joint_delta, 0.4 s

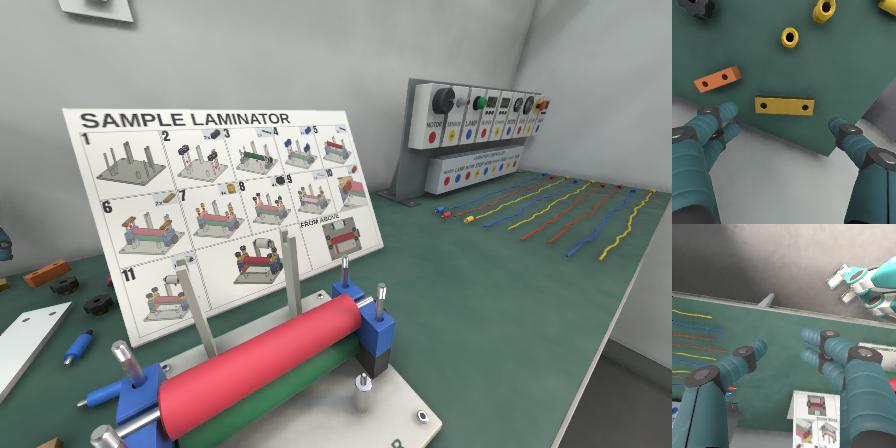R joints 136 96 -122 110 112 -83 -104, 388 -382 276, 1 0 -100, -71 70 0, 34, tips 0 -26 145, 12 25 147, -12 25 147. L joints 62 79 -66 59 -82 75 140, 474 583 63, 1 -1 -100, -84 54 -1, 92, tips 0 55 146, 12 -54 147, -12 -54 147. Torso joints 480. Base. Head 0 26. Camera 200 0 266, 90 0 -44, 0 -100 0

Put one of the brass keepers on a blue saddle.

R500500500500500500500499t500500500i500500500m500500500 L494494498497496489504501t500500500i500500500m500500500 B500500500 E500500
